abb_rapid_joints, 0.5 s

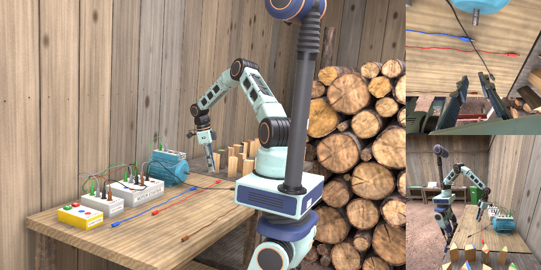R joints 42 53 15 79 -28 63 -36, 460 -341 127, -25 -10 -96, 36 -93 0, 31. Torso joints 426. Base. Camera -438 1335 646, 49 -85 -19, -86 -51 6
MoveAbsJ [41.6,52.6,15.3,78.9,-27.7,62.8,-36.3], vmax, fine, tool0;
g_MoveTo 30.9;
Set_torso [426.4];
Set_base [0.0,0.0,0.0];

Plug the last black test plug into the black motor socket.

MoveAbsJ [36.6,59.8,7.4,71.9,-39.3,70.9,-42.8], vmax, fine, tool0;
Set_base [0.1,0.1,0.0];
